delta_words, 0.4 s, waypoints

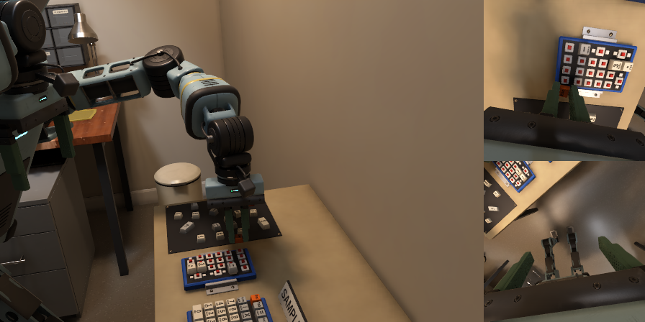R -323 264 634, 0 100 0, -21 0 -98, 110. L -39 497 764, 1 99 -10, -100 0 -8, 17. Base. Camera 546, -3 40 92, 100 6 0

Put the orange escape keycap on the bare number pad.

R right 0 L down 1 near 13 ccw 6 close 2 B500500500
